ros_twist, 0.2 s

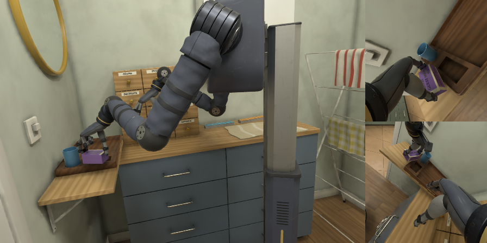R 472 -169 174, 0 0 -100, 82 58 0, 96, tips 15 -12 123, 21 106 124, 4 106 125, -13 107 122, -28 104 102. L 608 100 91, 2 17 -99, -99 -14 -4, 83, tips 15 4 125, 23 -97 127, 6 -93 126, -10 -43 56, -22 -42 51. Base. Camera -14 828 419, 29 -92 -25, -96 -28 -9

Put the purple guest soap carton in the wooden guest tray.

right_twist: {linear: {x: 0.000, y: 0.000, z: 0.000}, angular: {x: 0.00, y: 0.00, z: 0.00}}
right_gripper: {position: 0.096}
right_thumb: {thumb_x: 0.000, thumb_y: 0.000, thumb_z: 0.000}
right_index: {index_x: 0.000, index_y: 0.000, index_z: 0.000}
right_middle: {middle_x: 0.000, middle_y: 0.000, middle_z: 0.000}
right_ring: {ring_x: 0.000, ring_y: 0.000, ring_z: 0.000}
right_little: {little_x: 0.000, little_y: 0.000, little_z: 0.000}
left_twist: {linear: {x: 0.048, y: -0.111, z: -0.004}, angular: {x: -0.11, y: -0.11, z: 0.63}}
left_gripper: {position: 0.069}
left_thumb: {thumb_x: 0.000, thumb_y: 0.000, thumb_z: 0.000}
left_index: {index_x: 0.000, index_y: 0.000, index_z: 0.000}
left_middle: {middle_x: 0.000, middle_y: 0.000, middle_z: 0.000}
left_ring: {ring_x: 0.000, ring_y: 0.000, ring_z: 0.000}
left_little: {little_x: 0.000, little_y: 0.000, little_z: 0.000}
cmd_vel: {linear: {x: 0.000, y: 0.000}, angular: {z: 0.00}}
